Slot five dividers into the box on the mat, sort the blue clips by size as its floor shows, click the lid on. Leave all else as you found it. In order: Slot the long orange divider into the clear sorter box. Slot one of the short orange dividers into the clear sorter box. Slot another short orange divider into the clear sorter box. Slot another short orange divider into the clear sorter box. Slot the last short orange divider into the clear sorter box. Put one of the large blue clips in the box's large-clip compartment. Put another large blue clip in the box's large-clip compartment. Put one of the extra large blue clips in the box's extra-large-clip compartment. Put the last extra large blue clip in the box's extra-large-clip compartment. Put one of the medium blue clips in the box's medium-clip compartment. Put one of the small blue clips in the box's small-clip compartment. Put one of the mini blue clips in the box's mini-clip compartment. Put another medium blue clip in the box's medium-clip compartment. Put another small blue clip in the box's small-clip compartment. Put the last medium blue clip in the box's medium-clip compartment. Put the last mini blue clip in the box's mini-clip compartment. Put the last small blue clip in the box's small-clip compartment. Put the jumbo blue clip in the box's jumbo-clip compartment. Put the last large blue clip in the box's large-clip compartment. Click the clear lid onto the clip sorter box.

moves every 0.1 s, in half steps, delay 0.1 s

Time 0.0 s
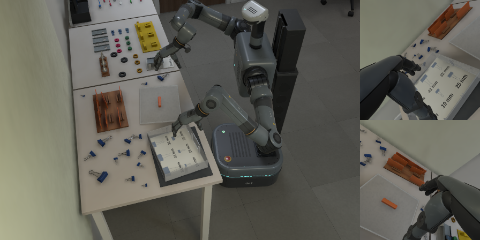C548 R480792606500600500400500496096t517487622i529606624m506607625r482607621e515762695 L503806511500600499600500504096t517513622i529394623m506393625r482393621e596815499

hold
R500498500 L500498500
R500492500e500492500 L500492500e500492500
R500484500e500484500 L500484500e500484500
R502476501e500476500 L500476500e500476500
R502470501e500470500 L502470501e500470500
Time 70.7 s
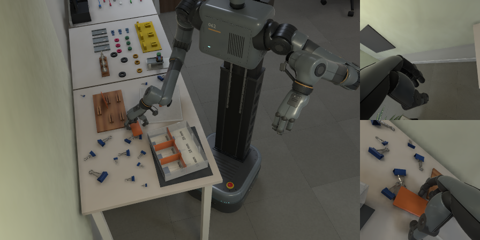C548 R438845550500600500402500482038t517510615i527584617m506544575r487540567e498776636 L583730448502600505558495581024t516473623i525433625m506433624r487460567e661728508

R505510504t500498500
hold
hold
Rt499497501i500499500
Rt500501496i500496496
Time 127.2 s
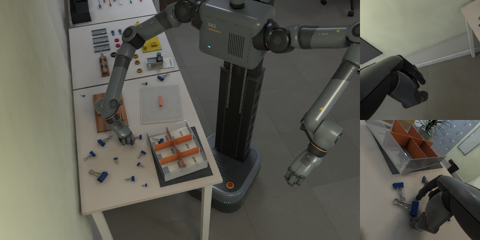C548 R428843525500600500572500431025t516517623i526575624m506544575r487540567e441746604 L604782429500600500574500568015t517469623i525437625m506437625r487459567e656683507

R499510502i500501501
hold
Rt501503501i500499501
Rt500505500i499496500
Ri499495500
Rt500506500
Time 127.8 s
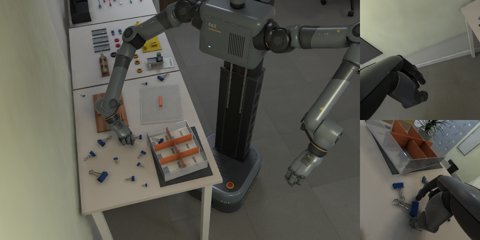C548 R428842525500600500572500431024t517518624i526574625m506544575r487540567e442746604 L604782429500600500574500568015t517469623i525437625m506437625r487459567e656683507

Ri499495500
Rt500504500i499495500
Rt500505500i499494500
Rt500505500
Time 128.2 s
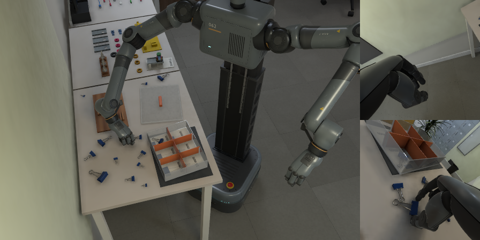C548 R428842524501600500572499431019t516523624i526572625m506544575r487540567e442746604 L604782429500600500573500568015t517469623i525437625m506437625r487459567e656683507

Rt500505500i499493500
Rt501500500i499495500
Rt501503499i500493498
Rt501507498i499490497m500500497r500500498
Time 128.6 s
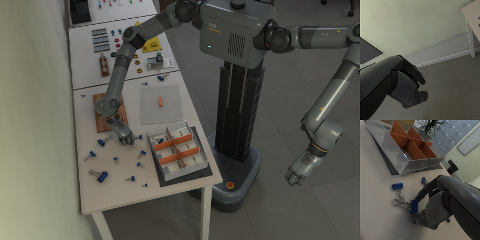C548 R428842524501600499572499431015t516526624i526571626m506544575r487540567e442746604 L604782429500600500573500568015t517469623i525437625m506437625r487459567e656683507

R495510506t501511497i499487496r500500497
R496500505m500500497
R497486503m500500497r500500497
R499464502m500500497r500500497
